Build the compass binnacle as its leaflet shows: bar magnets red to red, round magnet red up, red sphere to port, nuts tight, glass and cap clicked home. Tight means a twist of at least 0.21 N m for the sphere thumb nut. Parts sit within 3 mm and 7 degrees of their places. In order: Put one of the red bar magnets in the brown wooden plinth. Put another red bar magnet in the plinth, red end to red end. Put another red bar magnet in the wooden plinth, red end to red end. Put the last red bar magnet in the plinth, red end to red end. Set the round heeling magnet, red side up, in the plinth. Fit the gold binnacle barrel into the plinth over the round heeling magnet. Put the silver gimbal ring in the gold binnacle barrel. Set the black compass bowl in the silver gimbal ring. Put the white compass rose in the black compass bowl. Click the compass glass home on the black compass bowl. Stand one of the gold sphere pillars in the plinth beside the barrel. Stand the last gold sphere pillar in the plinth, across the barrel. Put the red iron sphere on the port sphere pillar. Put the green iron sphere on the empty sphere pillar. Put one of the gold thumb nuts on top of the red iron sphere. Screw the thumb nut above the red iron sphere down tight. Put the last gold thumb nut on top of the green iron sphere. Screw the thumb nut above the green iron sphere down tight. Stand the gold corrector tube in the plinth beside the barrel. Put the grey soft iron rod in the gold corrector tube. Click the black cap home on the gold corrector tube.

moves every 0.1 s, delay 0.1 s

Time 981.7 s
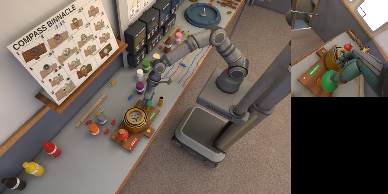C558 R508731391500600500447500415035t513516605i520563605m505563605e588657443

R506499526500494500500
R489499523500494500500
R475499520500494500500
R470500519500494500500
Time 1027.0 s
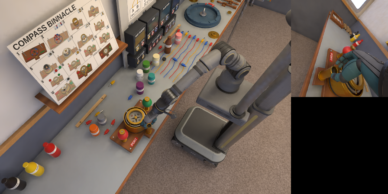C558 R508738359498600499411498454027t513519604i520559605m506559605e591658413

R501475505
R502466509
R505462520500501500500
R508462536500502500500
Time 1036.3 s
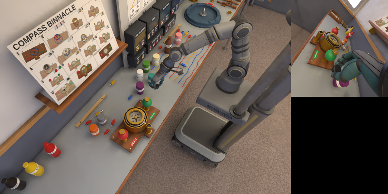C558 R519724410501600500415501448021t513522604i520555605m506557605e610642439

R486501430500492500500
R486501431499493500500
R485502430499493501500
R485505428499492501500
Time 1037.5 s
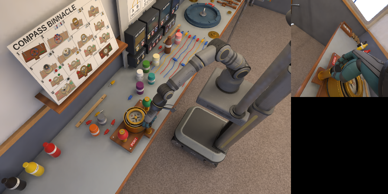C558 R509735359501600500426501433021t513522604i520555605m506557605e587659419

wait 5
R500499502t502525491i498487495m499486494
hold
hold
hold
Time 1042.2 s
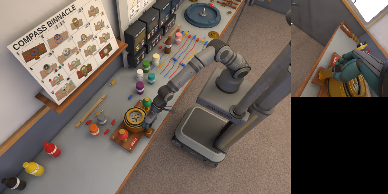C558 R509738359498600499426498433022t513521604i520554605m506556605e587659419

Rt500499500i500502500m500502500
Rt500499500i500502500m500502500
R501498502t500498500i500503500m500503500
R501489502t500493500i500509500m500508500
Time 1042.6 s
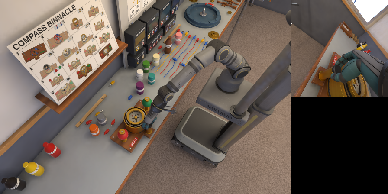C558 R509738359498600499426498433027t513518604i520557605m506558606e586659419

R501478502i500509500
R504466503t500495500
R507459505t500498500
R512455507
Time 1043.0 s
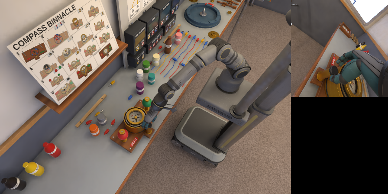C558 R509733359498600499426498433041t513512605i520565605m506566606e588657420

R514454509
R515458509
R513463509
R509476506
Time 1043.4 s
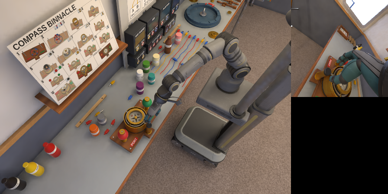C558 R513719361497600499426497433042t513511605i520566605m506566606e595651423

R505487504
R502495502
hold
hold
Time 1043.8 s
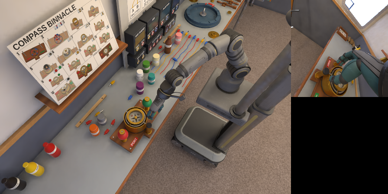C558 R515713362498600499426498433042t513511605i520566605m506566606e598649424

hold
hold
hold
hold
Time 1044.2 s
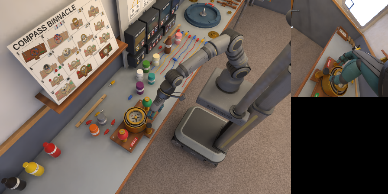C558 R515713362498600499426498433042t513511605i520566605m506566606e598649424

hold
hold
hold
hold
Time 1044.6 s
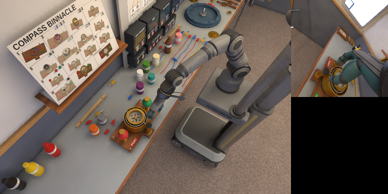C558 R515713362498600499426498433042t513511605i520566605m506566606e598649424

done
